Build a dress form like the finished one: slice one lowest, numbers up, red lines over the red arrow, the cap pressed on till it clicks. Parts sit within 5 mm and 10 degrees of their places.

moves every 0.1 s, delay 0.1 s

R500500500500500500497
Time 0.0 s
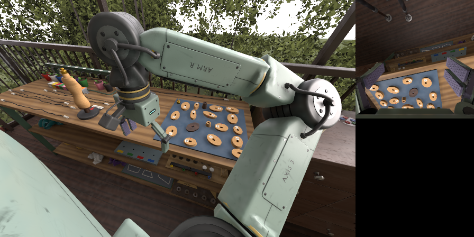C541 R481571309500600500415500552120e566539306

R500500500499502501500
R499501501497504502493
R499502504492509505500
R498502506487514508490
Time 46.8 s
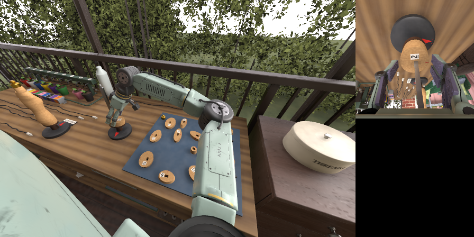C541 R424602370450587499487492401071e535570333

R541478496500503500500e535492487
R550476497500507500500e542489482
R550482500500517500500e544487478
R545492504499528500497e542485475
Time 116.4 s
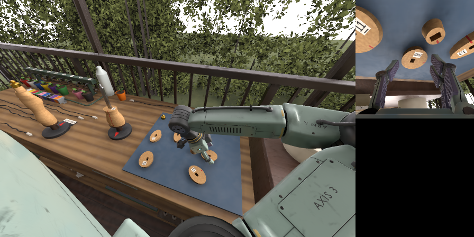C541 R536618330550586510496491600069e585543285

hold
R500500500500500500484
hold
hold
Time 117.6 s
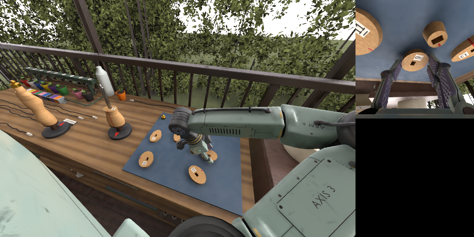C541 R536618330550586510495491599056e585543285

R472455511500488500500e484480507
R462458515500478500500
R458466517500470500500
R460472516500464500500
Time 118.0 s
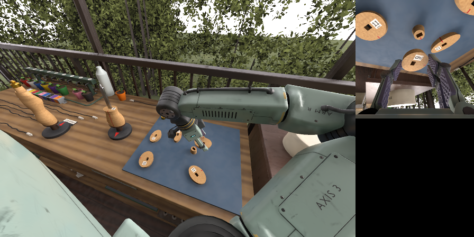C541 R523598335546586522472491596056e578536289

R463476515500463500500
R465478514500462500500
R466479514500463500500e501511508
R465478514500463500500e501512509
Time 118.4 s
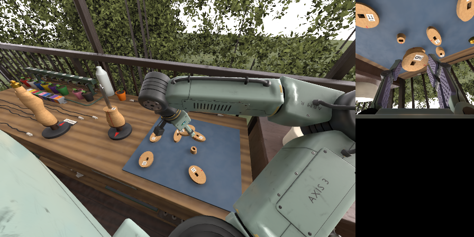C541 R507588341528586542426492567056e578539293

R464477513500462500500e501515511
R465477513500462500500e501518513
R465478513501462500500e499520516
R465478513501462500500e496520519
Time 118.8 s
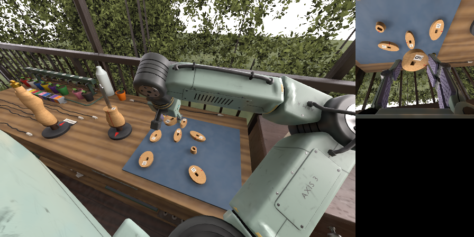C541 R494579345506587550404492525056e577544297

R465478512500462500500e492518520
R465477512500462500500
R465477512500462501500
R465478512500462501500
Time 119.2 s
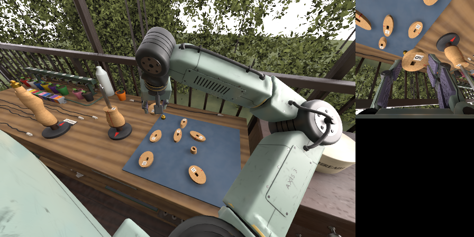C541 R479569351479587545405492471056e574552306

R464478512501462500500
R465478511501463500500e469506526
R466477511501463500500e464503526
R467478511501463500500e459501525
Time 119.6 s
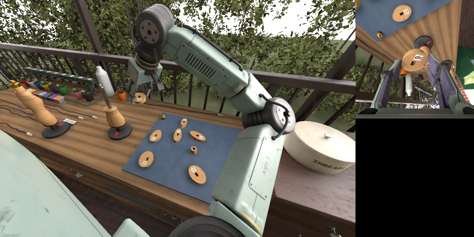C541 R464560355457587526435491424056e562557318

R465479512501462500500e450498525
R462482513501463500500e443493522
R456483514501463501500e435488518
R450488517501469500500
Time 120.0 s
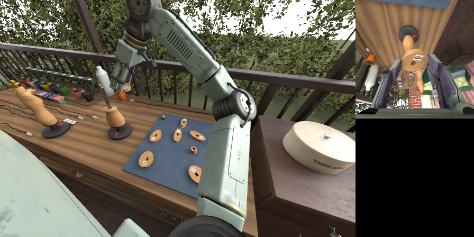C541 R449551360450586500484491402056e541556328

R449492518501477500500
R456496516501487500500
R468499512501495500500
R485500507
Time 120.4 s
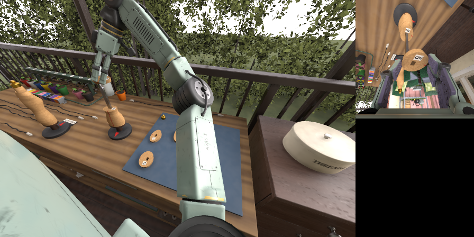C541 R429547367453586481521490403056e511549331

R496500503
hold
hold
R500508501
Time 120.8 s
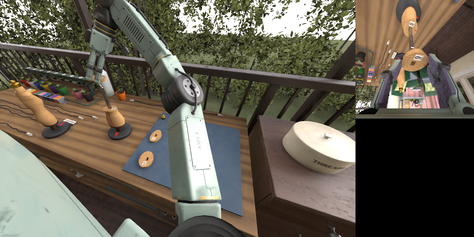C541 R425547369453586482521491403056e506548330

R500516500
R500518500e512512504
R500516500
R500515500
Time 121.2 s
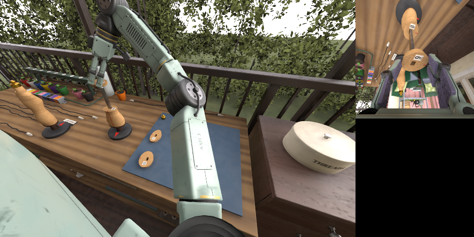C541 R425552369453586482521491403056e509551331

R500518500
R501528501
R501538501
R500546500e518529506
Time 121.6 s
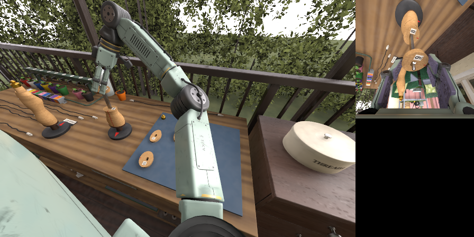C541 R425560369453586482521491403056e513558333

R500545500
R500535500
R500524500
R500511500
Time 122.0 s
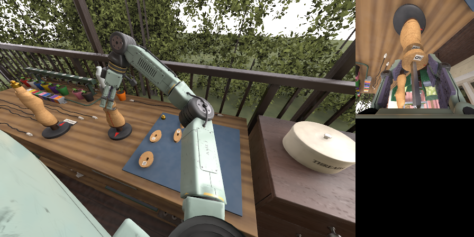C541 R425578369453586482521491403056e519570335

R500503500
hold
hold
R500500500500500500513
hold
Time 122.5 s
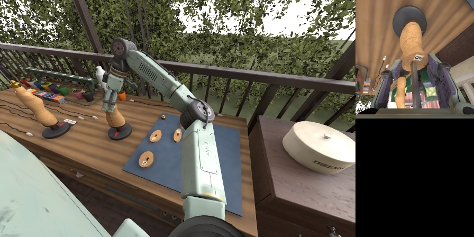C541 R425581369453586482521491403056e519572336

hold
hold
hold
hold
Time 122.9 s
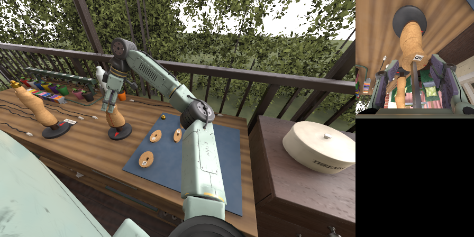C541 R425581369453586482521491403069e519572336

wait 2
R512498503
R527496506
R543495508e531502495
R553496509500503500500e541502492
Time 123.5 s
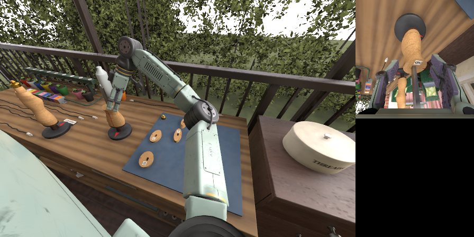C541 R432580370453586482521491403069e523572335

R558498509500513500500
R557501507500524500500
R551505504500531500500
R545507501500535500500
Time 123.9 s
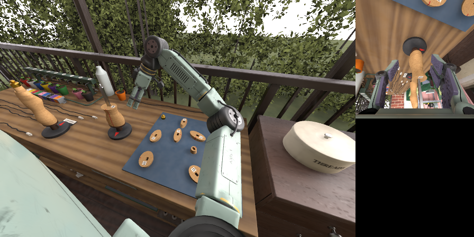C541 R456580374450586495497492400069e543574331

R539508495499535500500e549504473
R538510489499537500500
R531512481499536500500
R523515474499536500500
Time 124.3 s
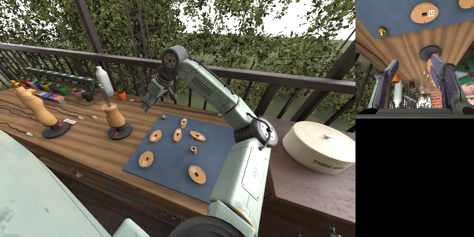C541 R473584371453586521447492416069e565577320

R513515467499536499500
R504514464499536499503
R497514463500536500503e501472495
R493514463500537500500
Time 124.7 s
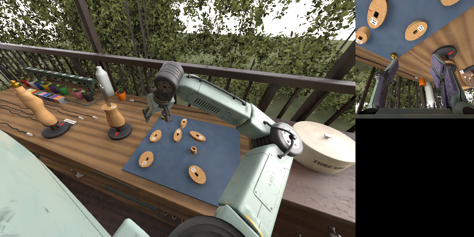C541 R477590357471586541412492454072e575575311

R491513462499537500500
R489512463499536501500
R489512463499536501500
R489514461499536500500e451463521
